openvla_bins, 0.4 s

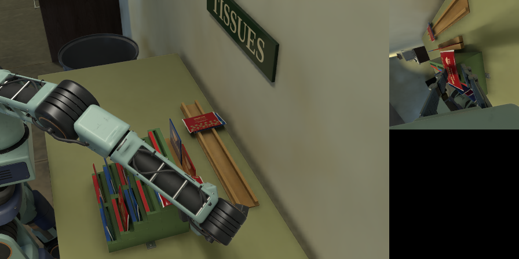R -21 164 1114, -26 -2 97, 18 98 7, 42. Base. Camera 971, -1 -79 -61

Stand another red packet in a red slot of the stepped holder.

123 119 132 127 129 128 77 128 128 128
